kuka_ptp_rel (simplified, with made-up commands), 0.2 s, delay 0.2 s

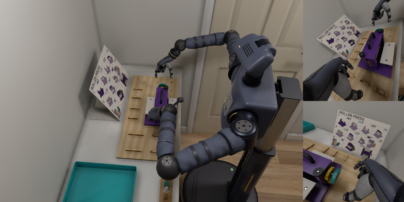R joints 18 79 -27 104 90 -47 17, 489 -368 950, -10 37 -92, 99 9 -7, 55, tips 15 -1 125, 15 94 125, 6 43 74, -10 40 66, -21 39 59. L joints 81 37 -94 122 51 -59 63, 448 12 970, -9 -10 -99, -83 55 2, 47, tips 15 -4 124, 15 -89 125, 6 -44 75, -10 -40 66, -21 -39 59. Torso joints 735. Base. Camera 293 947 2147, 14 -67 -73, -98 -20 0

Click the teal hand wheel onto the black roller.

R: PTP_REL {A1 1.69, A2 0.47, A3 0.37, A4 3.43, A5 -6.20, A6 -3.66, A7 2.50}
L: PTP_REL {A1 0.42, A2 -0.11, A3 0.09, A4 -0.03, A5 0.70, A6 -0.25, A7 -0.80}
